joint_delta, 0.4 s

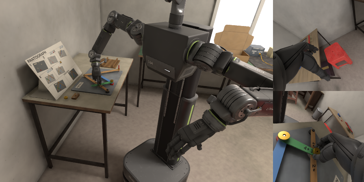R joints 51 104 -111 93 160 -44 -132, 192 -500 48, -1 -1 -100, 42 91 -1, 18, tips 12 23 104, 21 53 106, 4 54 106, -8 35 48, -18 35 44. L joints 131 104 -124 124 91 -63 -8, 398 371 279, 0 0 -100, -87 50 0, 81, tips 13 10 103, 18 -89 104, 3 -90 105, -11 -90 102, -24 -88 86. Torso joints 751. Base. Camera 765 539 699, -58 -63 -52, -76 65 6

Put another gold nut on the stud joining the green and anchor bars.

R736647291654551832779485t502507499i498496499m500494498r500500500l500500500 L499500499501498502501500 B500500500
